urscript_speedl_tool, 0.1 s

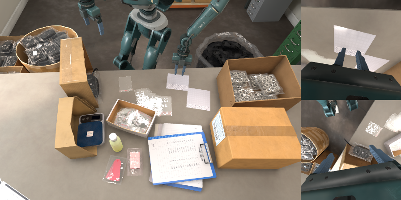R -287 611 831, 0 100 0, 74 0 -67, 110. L 188 863 739, -6 95 -29, 99 1 -15, 32. Camera 928, 1 85 53, 100 -1 0

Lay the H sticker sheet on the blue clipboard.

speedl(in_tool([0.000, 0.000, 0.000, 0.00, 0.00, 0.00]), a=5) # right
rq_move(0) # right
speedl(in_tool([0.092, 0.001, 0.068, 0.00, 0.00, 0.00]), a=5) # left
rq_move(180) # left
